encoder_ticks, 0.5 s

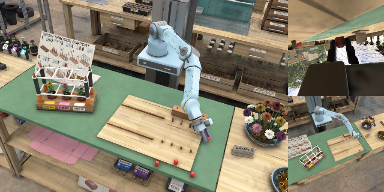R joints -49 82 -37 50 95 43 80, 693 520 40, 37 66 -65, -86 50 1, 21. Torso joints 571. Base. Camera 1703 525 1064, -73 -27 -63, -39 92 5
1496,2981,1623,2619,3133,2539,2962,21,571,0,0,2048

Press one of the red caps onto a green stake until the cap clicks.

1490,2972,1610,2626,3130,2549,2969,0,572,0,0,2048
